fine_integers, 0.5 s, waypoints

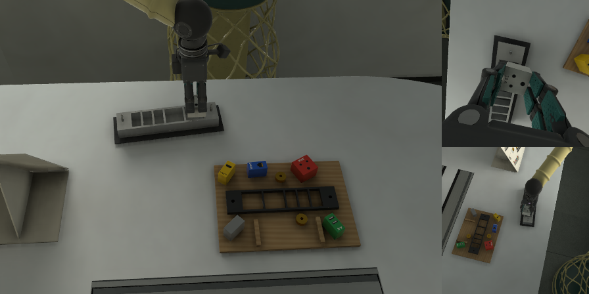R 640 -290 105, 4 1 -100, 98 -21 4, 44. Base. Camera 1429 -488 969, -58 20 -79, 29 96 2
64027,-28953,10548,24280,19624,531,4408,0,0,0

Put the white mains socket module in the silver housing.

62496,-29315,9126,23513,20856,46,3356,-8,0,-3
